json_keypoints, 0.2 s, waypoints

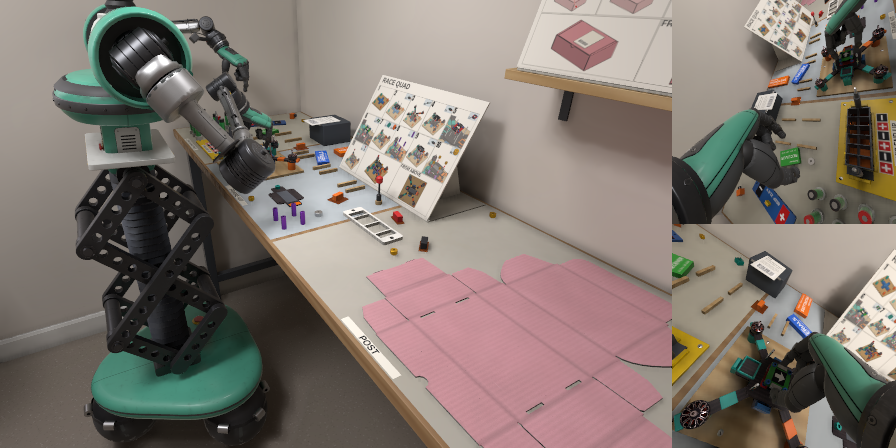R 333 22 73, -1 15 -99, 100 1 -1, 23, tips 14 18 124, 15 70 125, 6 43 67, -10 42 60, -22 40 54. L 379 354 185, 1 -1 -100, -63 77 -1, 33, tips 15 -13 125, 15 -80 125, 6 -43 74, -10 -40 66, -21 -39 59. Base. Camera -69 -1243 494, 41 78 -47, 88 -47 -1
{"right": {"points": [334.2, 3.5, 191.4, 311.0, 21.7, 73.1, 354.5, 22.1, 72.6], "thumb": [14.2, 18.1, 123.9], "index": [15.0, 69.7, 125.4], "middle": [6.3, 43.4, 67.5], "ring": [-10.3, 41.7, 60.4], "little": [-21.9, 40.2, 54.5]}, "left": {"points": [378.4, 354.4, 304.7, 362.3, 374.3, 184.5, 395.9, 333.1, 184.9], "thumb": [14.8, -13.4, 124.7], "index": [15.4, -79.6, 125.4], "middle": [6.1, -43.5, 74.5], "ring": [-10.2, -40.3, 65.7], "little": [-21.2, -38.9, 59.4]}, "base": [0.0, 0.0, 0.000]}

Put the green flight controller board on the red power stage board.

{"right": {"points": [334.1, 3.6, 186.1, 318.4, 22.1, 67.7, 347.2, 21.9, 67.4], "thumb": [14.2, 23.3, 123.2], "index": [15.6, 64.7, 124.4], "middle": [6.3, 43.5, 67.7], "ring": [-10.4, 41.7, 60.6], "little": [-21.5, 40.2, 54.4]}, "left": {"points": [378.3, 354.3, 304.7, 362.3, 374.2, 184.5, 395.9, 333.1, 185.0], "thumb": [14.7, -13.7, 124.7], "index": [15.4, -79.8, 125.4], "middle": [6.1, -43.9, 74.2], "ring": [-10.3, -40.4, 64.8], "little": [-21.1, -38.9, 59.1]}, "base": [0.0, 0.1, 0.000]}
